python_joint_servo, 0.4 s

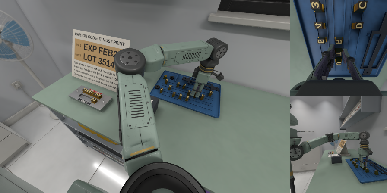R joints -39 107 91 91 73 88 44, 769 -74 864, 1 0 -100, 100 -9 1, 24. Torso joints 588. Base. Head 21 46. Camera 231 28 1318, 64 24 -73, 35 -94 0
arm.servo_j([-0.674, 1.863, 1.596, 1.581, 1.281, 1.537, 0.761])
arm.gripper.move(0.024)
torso.move(0.588)
base.move(0.000, 0.000, 0.000)
head.move(0.360, 0.811)

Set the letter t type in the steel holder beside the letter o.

arm.servo_j([-0.674, 1.862, 1.597, 1.583, 1.281, 1.536, 0.760])
arm.gripper.move(0.014)
